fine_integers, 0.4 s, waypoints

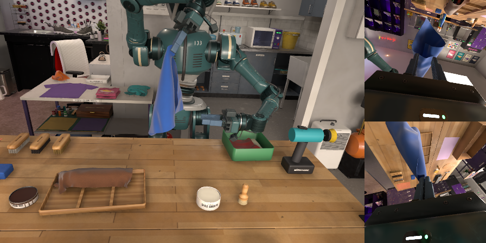R 503 -55 468, 37 -46 -81, 91 37 21, 2. L 490 73 211, 0 -100 4, 100 0 0, 32. Base. Camera 1352 -60 604, -90 5 -43, 3 100 6
50315,-5504,46771,14791,20440,-2130,199,48961,7329,21084,11765,11840,-12287,3244,0,0,0

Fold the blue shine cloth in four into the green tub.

50311,-5501,46779,14799,20433,-2133,335,48958,7327,21082,11764,11840,-12288,3244,0,-25,0
